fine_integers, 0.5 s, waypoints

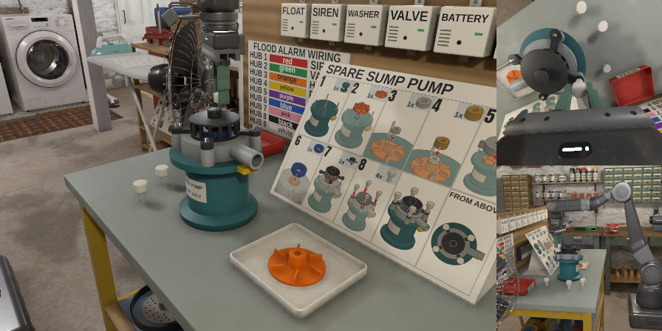R 576 -79 214, 0 0 -100, 35 94 0, 28. Base. Camera 156 -691 396, 57 72 -41, 78 -62 -1
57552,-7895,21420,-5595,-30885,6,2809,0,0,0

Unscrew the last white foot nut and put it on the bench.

57489,-7924,23229,-5100,-31003,11,9,-2,-7,-3
